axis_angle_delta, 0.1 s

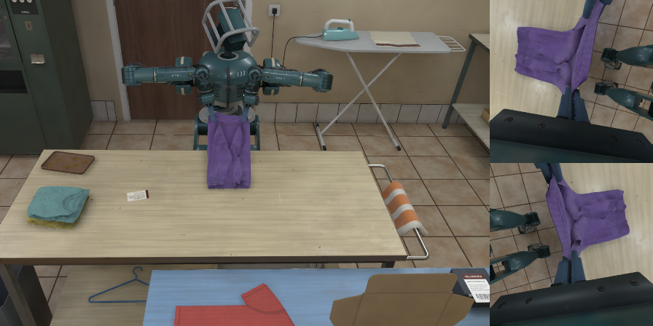R 327 -68 1039, 21 21 -96, 98 1 21, 3. L 328 70 1038, 21 -20 -96, -98 0 -21, 3. Base. Camera 2032 -23 2050, -80 5 -59, 4 100 3

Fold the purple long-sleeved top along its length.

right position: -1.2 0.0 0.0; rotation: 0.04 0.97 0.23 0.2; gripper: 0.0
left position: -1.3 0.0 0.0; rotation: 0.30 0.87 -0.40 0.2; gripper: 0.0
base: 1.0 0.0 0.0
